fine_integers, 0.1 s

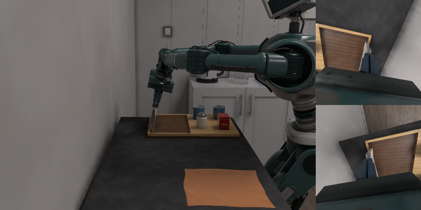R 649 -151 140, 22 7 -97, -94 -26 -23, 2. L 585 60 144, 23 7 -97, 93 28 24, 2. Base. Camera 120 1511 543, 29 -92 -25, -95 -30 0
64866,-15081,14015,-23477,17772,-2003,191,58496,5997,14446,17821,23892,2980,225,0,0,0

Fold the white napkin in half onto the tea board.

63184,-15596,12123,-23762,17969,-1827,0,56921,5808,12256,18017,24127,2656,497,6,15,4
